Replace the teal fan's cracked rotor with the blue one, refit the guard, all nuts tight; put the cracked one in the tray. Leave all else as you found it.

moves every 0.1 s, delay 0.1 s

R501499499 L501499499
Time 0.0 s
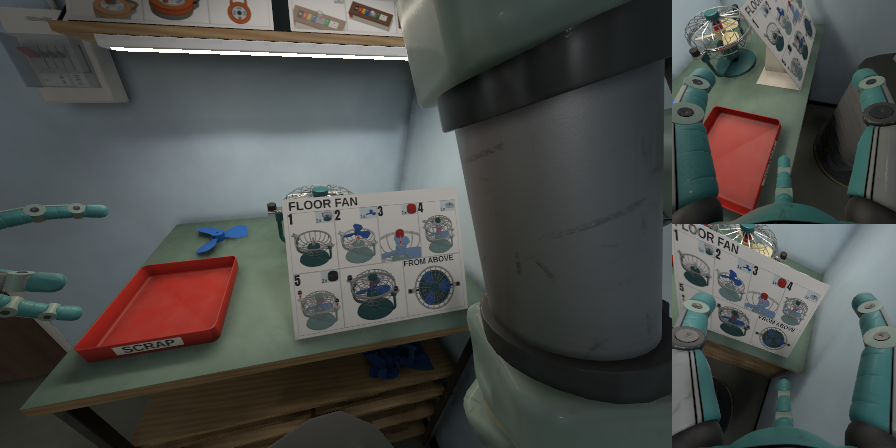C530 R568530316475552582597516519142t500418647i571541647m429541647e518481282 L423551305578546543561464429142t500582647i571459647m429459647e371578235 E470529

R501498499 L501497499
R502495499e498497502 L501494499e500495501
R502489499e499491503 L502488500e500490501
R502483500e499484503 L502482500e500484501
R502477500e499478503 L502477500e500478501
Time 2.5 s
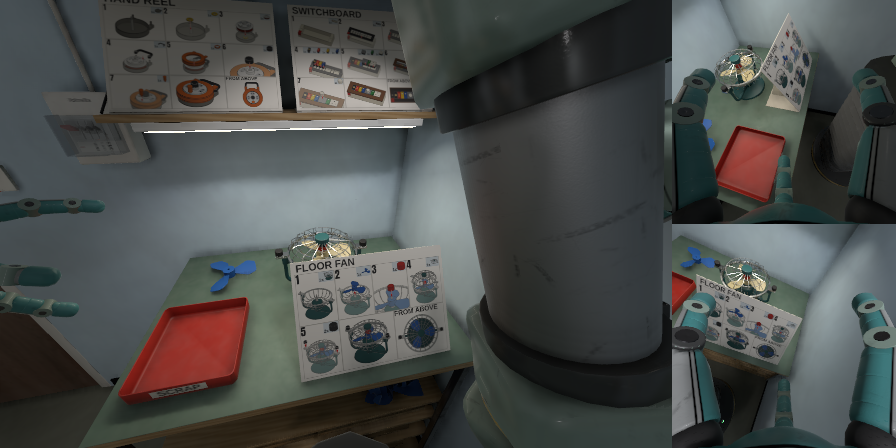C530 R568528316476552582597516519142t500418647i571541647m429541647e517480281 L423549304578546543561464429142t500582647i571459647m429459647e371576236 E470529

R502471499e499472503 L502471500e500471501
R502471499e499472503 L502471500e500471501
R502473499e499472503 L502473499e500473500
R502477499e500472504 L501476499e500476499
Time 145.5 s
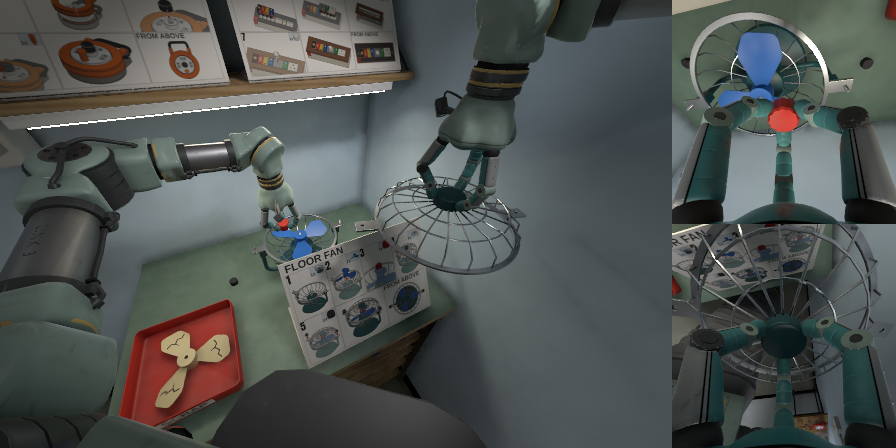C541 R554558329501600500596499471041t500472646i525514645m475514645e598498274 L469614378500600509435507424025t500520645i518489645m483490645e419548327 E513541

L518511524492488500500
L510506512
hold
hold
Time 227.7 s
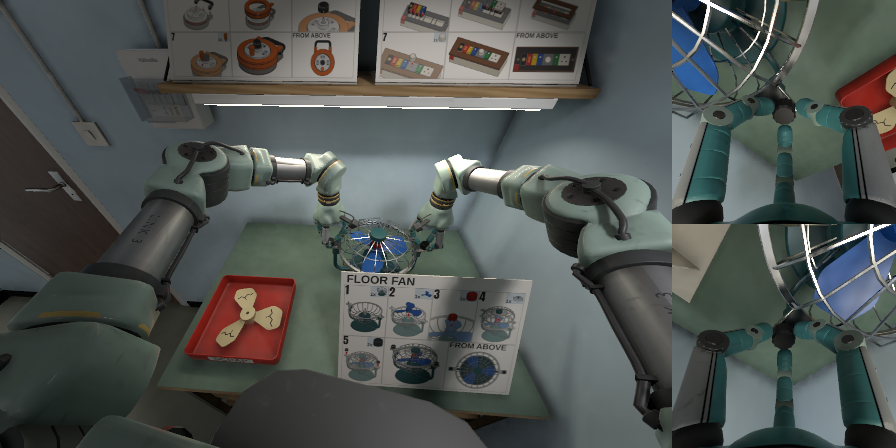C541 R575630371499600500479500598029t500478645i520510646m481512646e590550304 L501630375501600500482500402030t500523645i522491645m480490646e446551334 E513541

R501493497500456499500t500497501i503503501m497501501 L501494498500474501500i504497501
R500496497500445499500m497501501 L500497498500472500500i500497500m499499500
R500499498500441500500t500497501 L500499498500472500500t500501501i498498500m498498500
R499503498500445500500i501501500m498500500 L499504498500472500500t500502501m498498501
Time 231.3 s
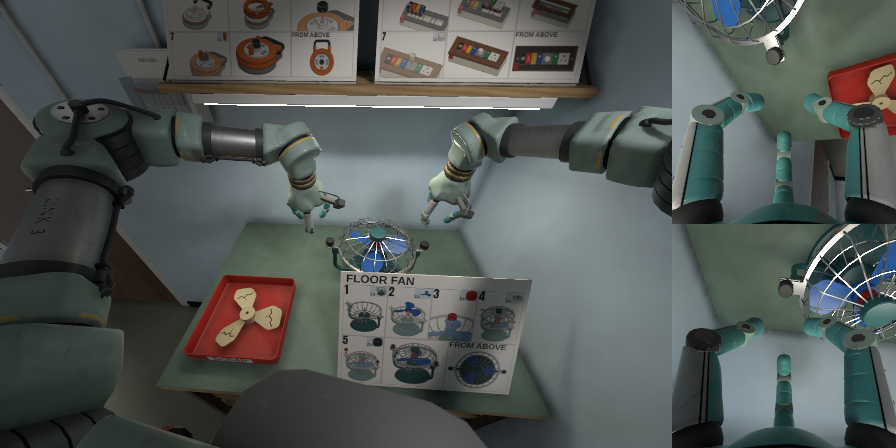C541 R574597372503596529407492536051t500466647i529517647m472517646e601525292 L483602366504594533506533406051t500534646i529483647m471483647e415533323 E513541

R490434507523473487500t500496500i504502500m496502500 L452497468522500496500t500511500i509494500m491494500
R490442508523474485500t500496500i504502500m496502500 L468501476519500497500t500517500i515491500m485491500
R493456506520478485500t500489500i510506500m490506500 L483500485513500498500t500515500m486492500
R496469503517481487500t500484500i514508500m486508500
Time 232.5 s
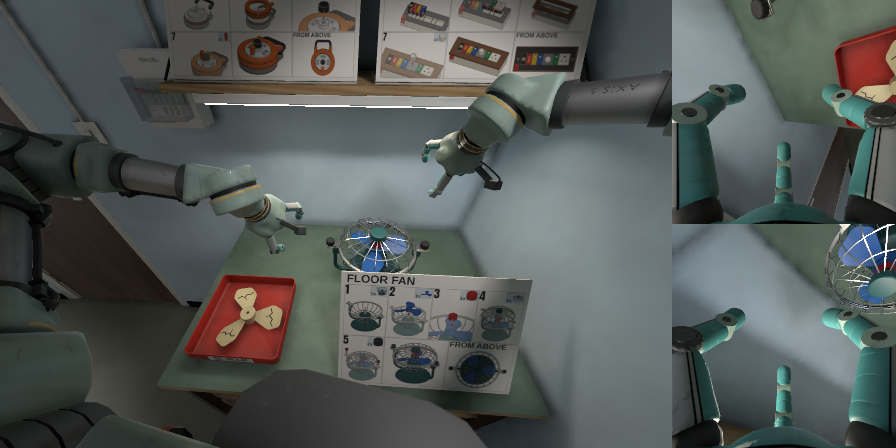C541 R571573376506578562400510497089t500447647i545526647m455526647e606512282 L469602358508583555508555417089t500553647i545474647m454474647e397536313 E513541

hold
hold
R500499499
hold
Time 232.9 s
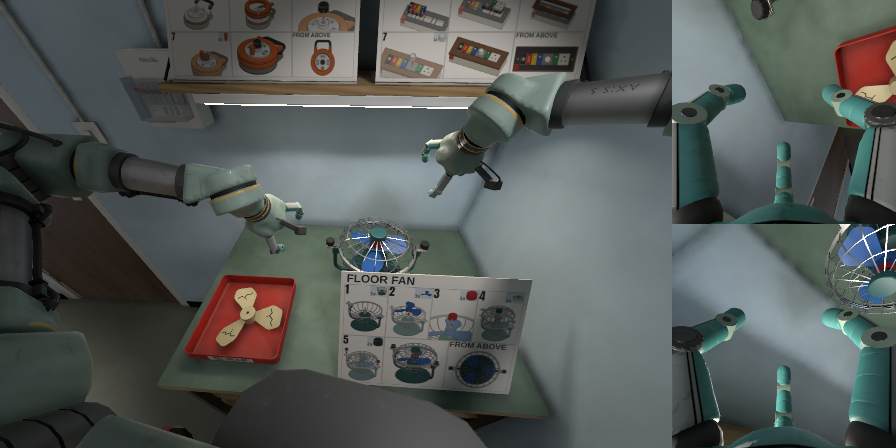C541 R571574376506578562400509497089t500447647i545526647m455526647e606512282 L469602358508583555508555417089t500553647i545474647m454474647e397536313 E513541

hold
hold
hold
hold
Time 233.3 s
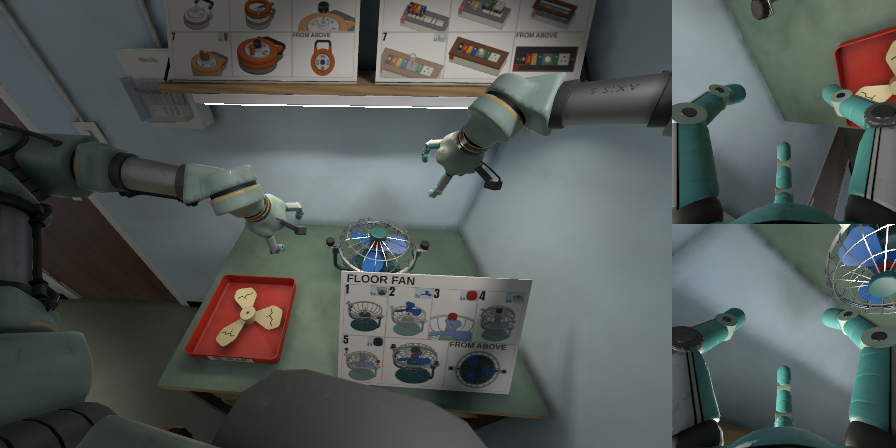C541 R571574377506578562400509497089t500447647i545526647m455526647e606512282 L469602358508583555508555417089t500553647i545474647m454474647e397536313 E513541

done
